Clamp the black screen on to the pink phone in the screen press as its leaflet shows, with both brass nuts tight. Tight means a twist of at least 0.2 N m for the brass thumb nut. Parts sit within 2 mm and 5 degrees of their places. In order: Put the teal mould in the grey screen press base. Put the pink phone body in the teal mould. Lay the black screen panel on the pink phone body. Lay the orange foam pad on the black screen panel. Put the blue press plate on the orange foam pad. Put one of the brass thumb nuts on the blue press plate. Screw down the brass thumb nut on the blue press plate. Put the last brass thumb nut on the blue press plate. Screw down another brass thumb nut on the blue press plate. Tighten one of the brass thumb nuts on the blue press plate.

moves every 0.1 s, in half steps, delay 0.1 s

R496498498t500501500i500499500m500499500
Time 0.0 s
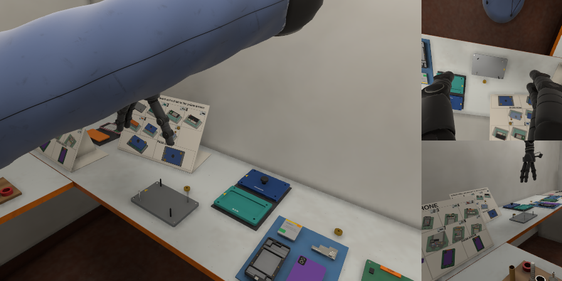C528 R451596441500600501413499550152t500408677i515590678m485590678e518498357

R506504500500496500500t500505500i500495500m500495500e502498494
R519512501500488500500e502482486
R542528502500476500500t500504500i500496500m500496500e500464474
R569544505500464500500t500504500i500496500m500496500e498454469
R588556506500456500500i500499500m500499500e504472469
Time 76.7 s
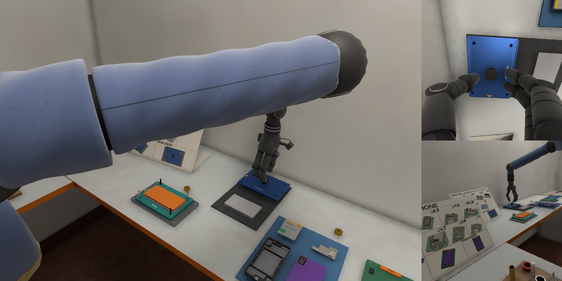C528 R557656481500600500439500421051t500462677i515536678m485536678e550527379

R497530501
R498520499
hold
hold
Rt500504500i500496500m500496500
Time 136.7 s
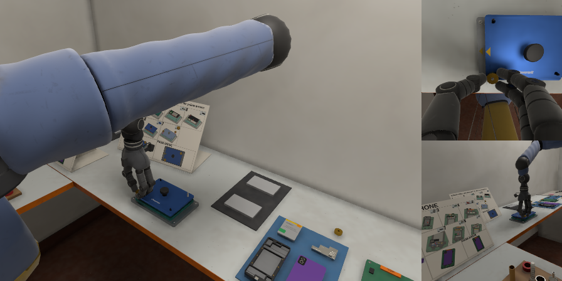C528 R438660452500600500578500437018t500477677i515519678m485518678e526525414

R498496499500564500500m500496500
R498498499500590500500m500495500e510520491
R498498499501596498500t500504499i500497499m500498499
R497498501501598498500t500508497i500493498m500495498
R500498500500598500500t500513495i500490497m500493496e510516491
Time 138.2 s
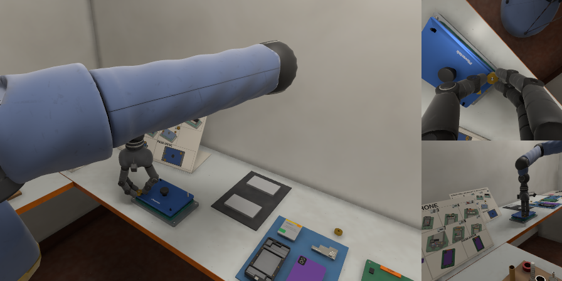C528 R439659452500600501400500501013t500480676i515516678m485515678e531537410

R497498497500598500500
R497498497500598500500e506512496
R497498497500598500500
R497498497500598500500e504510495
R497498497500598500500
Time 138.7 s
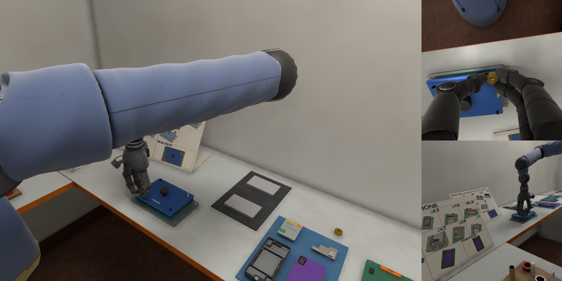C528 R439659452500600500439500579013t500480675i515517678m485515678e531541410

R497498497500598500500
R497498497500598500500t500508497i500493497e505514493
R495498496501574498500t500504499i500497499m500496499
R496498498501534498500t500499500i500499500m500501500
R496498498500508500500t500498500i500501500m500501500
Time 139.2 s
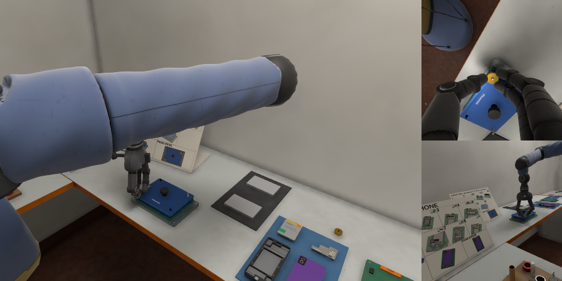C528 R439659451500600500512500599014t500480676i515517678m485516678e532544409

Rt500497500i500503500m500502500
Rt500496500i500504500m500503500
Rt500494501i500508500m500509500
Rt500496500i500507500m500510499
Rt500497501m500507500
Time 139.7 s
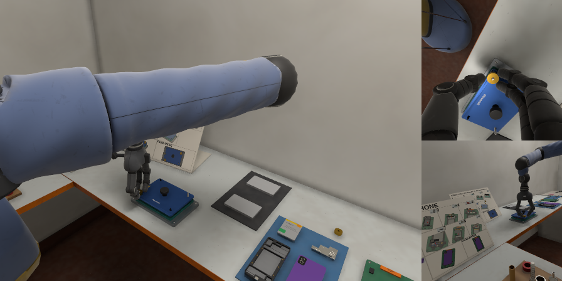C528 R439659451500600500513500599026t500474676i515523678m485522678e532545409

Ri500502500m500502500
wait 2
R498496499
R498486499e502476501
R501474498500498500500t500496500i500504500m500504500e500444500
R515460495500488500500e504410491
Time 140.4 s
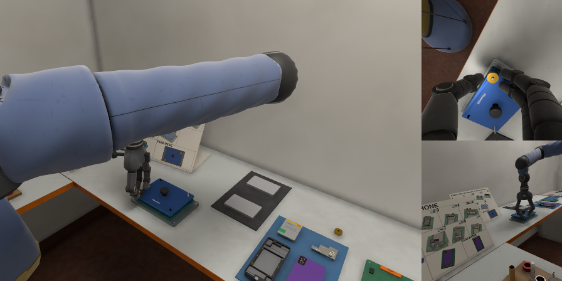C528 R439658451500600500513500599032t500472677i515527678m485526678e532543409

R534454492500476500500e516414472
R564462487500454500500e539444442
R590480481499436502500e556474417
R603490480499430502500
R603494480498430499500
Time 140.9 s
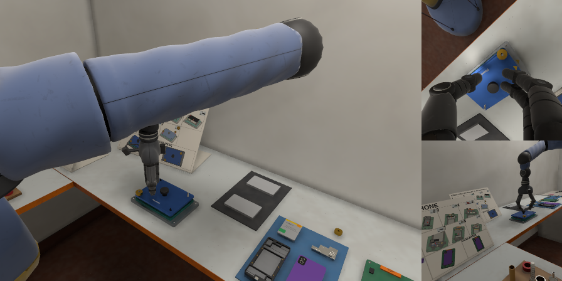C528 R454650448500600501475499597039t500468677i515530678m485530678e538525399

R599496480499430497500
R596496481501428498500e545490412
R599496480500428500500e541488411
R601496481500430500500e536492413
R602498479499430497500e531498420
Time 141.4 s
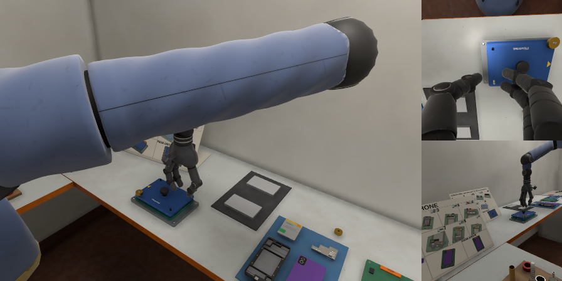C528 R482650443499600501421499561039t500468677i515530678m485530678e551522375

R599496480499430497500e532506418
R596494481501430498500e526514422
R596496481500430500500e522510425
R598496482500430500500e517504431
R598494482501430498500e513498436
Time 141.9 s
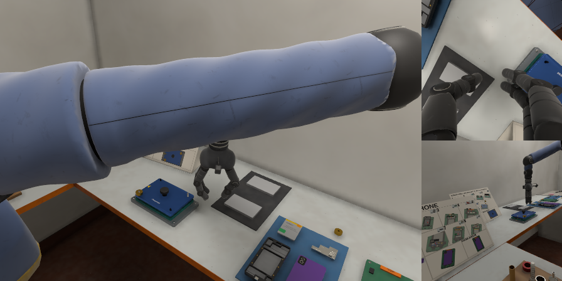C528 R509649438499600500400499501039t500468677i515530678m485530678e559523353

R599496480501428498500
R600496478499428497500
R602494479499430497500
R599496480501430498500e506498453
R599496480501428498500e504498463
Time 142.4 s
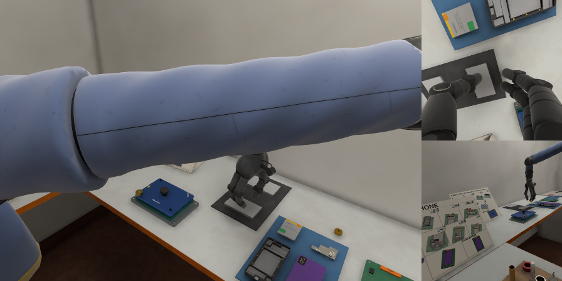C528 R536649433499600500420499441039t500468677i515530678m485530678e562523337

R600494483501428498500e504494465
R599496480501430498500
R601496481501428498500
R600494478501428498500
R602496479501428498500e500496489
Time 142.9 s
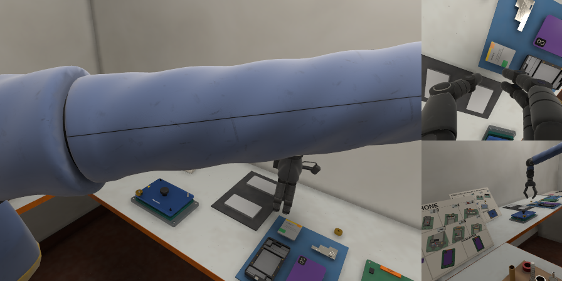C528 R564649428499600500473500404039t500468677i515530678m485530678e563522328

R603496480501426498500e499490497
R605492482501426498500
R603494480501426498500
R603496480499424497500
R603500480499426497500
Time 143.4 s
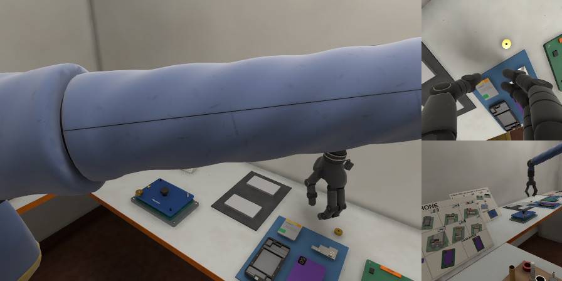C528 R592649423499600501540501408039t500468677i515530678m485530678e563520326

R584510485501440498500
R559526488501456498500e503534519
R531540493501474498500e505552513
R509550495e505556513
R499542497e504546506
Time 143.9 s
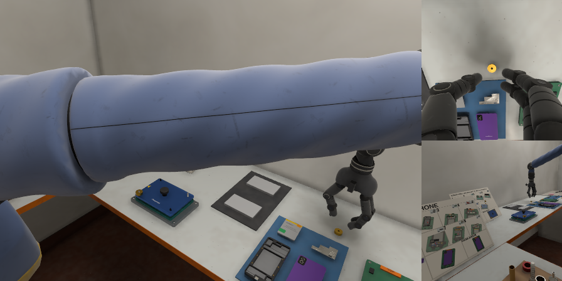C528 R610656420499600500574501432039t500468677i515530678m485530678e563525330

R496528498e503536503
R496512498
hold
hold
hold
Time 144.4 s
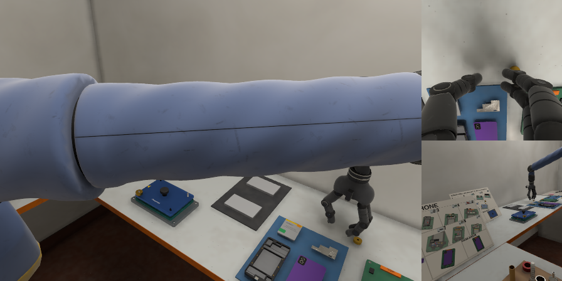C528 R609662420500600500574500432039t500468677i515530678m485530678e564531330

R503498497501502498500
R509498493501504498500
R521498485500506500500
R533498479500510500500
R540496476500512500500
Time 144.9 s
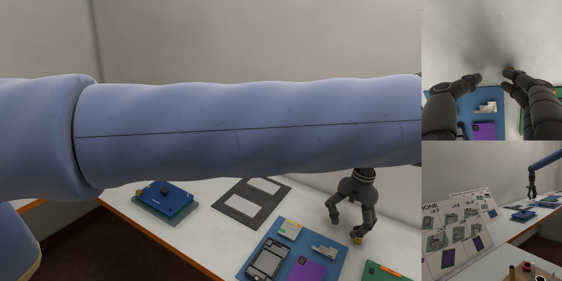C528 R613662418500600500571500430039t500468677i515530678m485530678e564532329

R540494476500512500500
R531492482500510500500
R518494488
R507494494499502497500
hold
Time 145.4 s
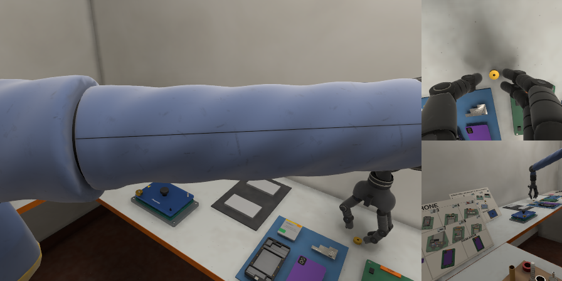C528 R622662413499600500565501424039t500468677i515530678m485530678e564533329

hold
hold
R496500498
R495508496
R496516494
R494520493
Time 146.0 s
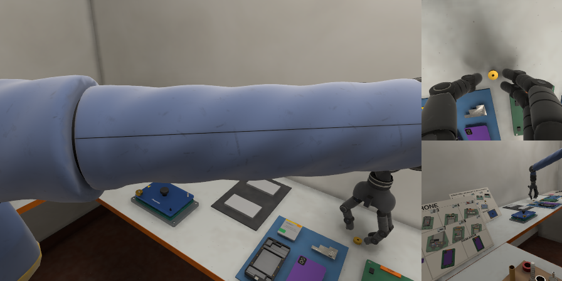C528 R622663413500600500565500424039t500468677i515530678m485530678e564533329

R494522493e501524507
R496520494e501528507
R499512497e499524513
R498506499
hold
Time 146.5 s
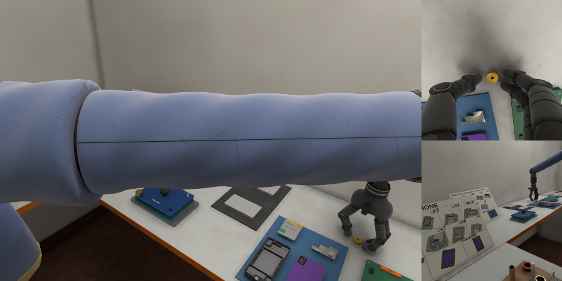C528 R622669412500600500565500424039t500468677i515530678m485530678e564538329

hold
Rt500504500i500496500m500496500
Rt500505500i500495500m500495500
Rt500505500i500495500m500495500
Rt500505500i500495500m500495500
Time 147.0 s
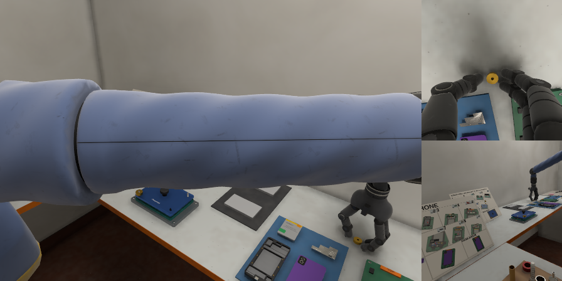C528 R622669412500600500565500424032t500472677i515527678m485527678e564538329

Rt500505500i500495500m500495500
Rt500505500i500495500m500495500
Rt500505500i500495500m500495500
Rt500505500i500495500m500495500
Rt500505500i500495500m500495500
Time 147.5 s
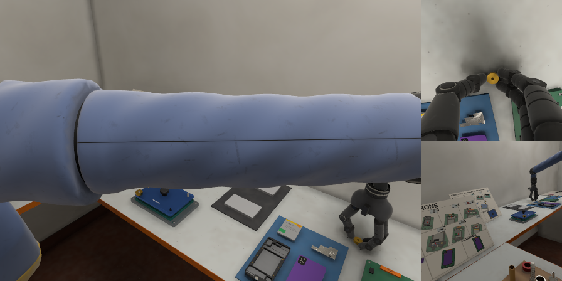C528 R622669412500600500565500424019t500479677i515520678m485520678e564538329

Rt500501500i500495500m500495500
Rt500503499i500498499m500498499
Rt500506497i500496498m500496498
Rt500510496i500495497m500494497
hold
Ri500494498m500493498
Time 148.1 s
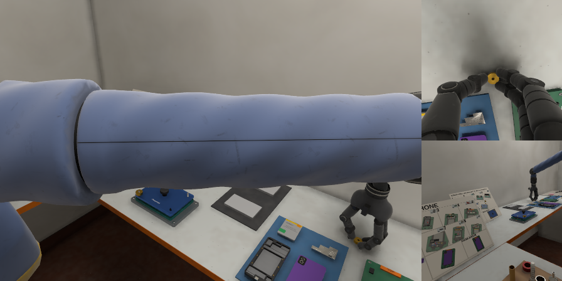C528 R622669412500600500565500424014t500481676i515518678m485518678e564538329

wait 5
R496494498
hold
hold
hold
R498490499
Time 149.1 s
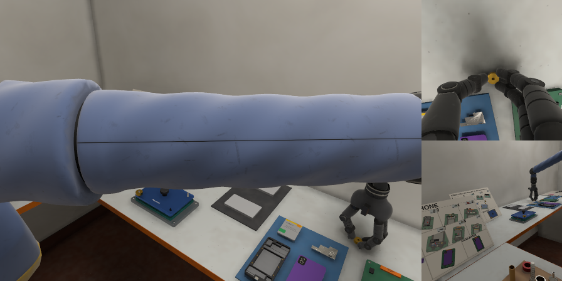C528 R621669412500600500565500424014t500481676i515518678m485518678e564538329

R498482499
R496462498
R496442498
R493426501
R481422503499498502500
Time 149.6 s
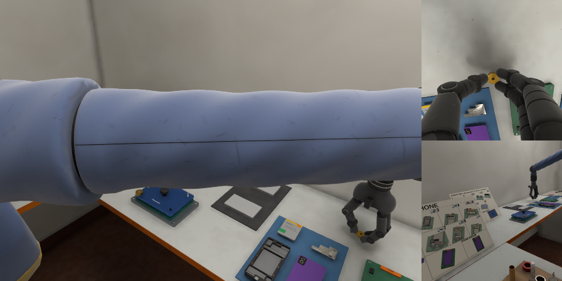C528 R621661412500600500565500424014t500481676i515518678m485518678e564535326

R459434509499492502500
R433454516500488500500
R406476524500482500500e499490491
R390488531499478502500e499492502
R380494533499478502500e500496506
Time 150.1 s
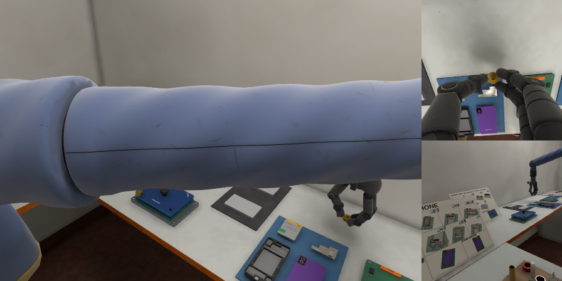C528 R605649416501600501573500431014t500481676i515518678m485518678e564530320

R380496533499478502500e500500511
R379498532499478502500e499498517
R381496531499476502500e499496523
R379494532499476502500e499494530
R380494533499478502500e498494536
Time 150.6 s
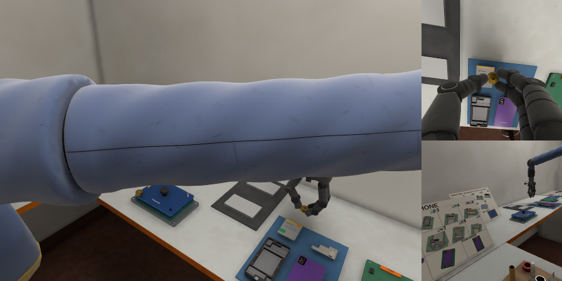C528 R575648425501600500585499448014t500481676i515518678m485518678e564528322

R379496532501478503500e497496538
R380496533501478503500e497498544
R381494531499476502500e496496552
R380494533499476502500e494494558
R379496530501478503500e490496561
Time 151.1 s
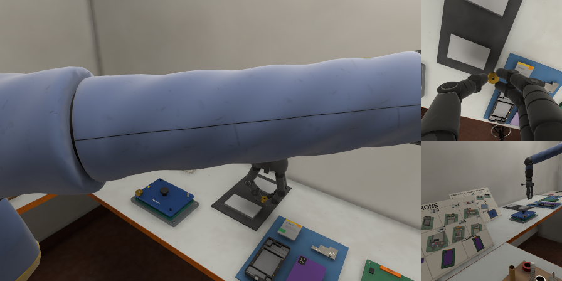C528 R543648434501600500594499467014t500481676i515518678m485518678e563526333

R379496530501478503500e489496563
R381494531499478502500e485490574
R380494533500478500500
R380494533502478501500
R380494533501476503500
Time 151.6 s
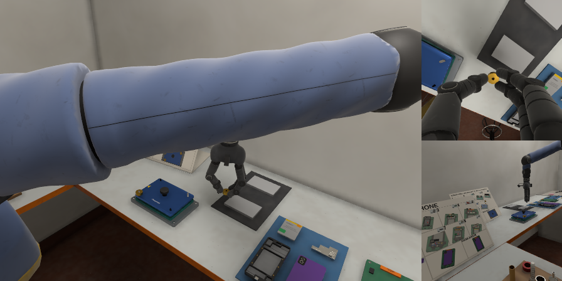C528 R512647442501600500599499487014t500481676i515518678m485517678e559523352

R384496530499476502500e474494584
R388498530499478502500e469496587
R408506523500484500500e473502571
R435516516500488500500e482512549
R465524507e491516527
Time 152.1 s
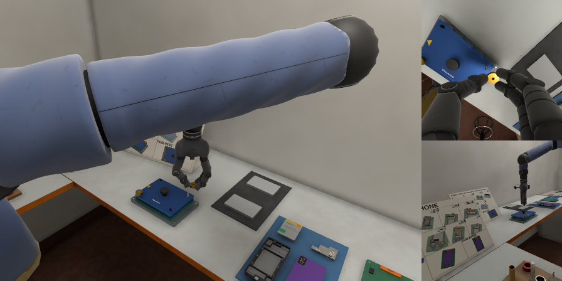C528 R485648450501600500600499505014t500481676i515518678m485517678e551522375

R485528500
R496522498
R498514499
hold
R496500498502500501500
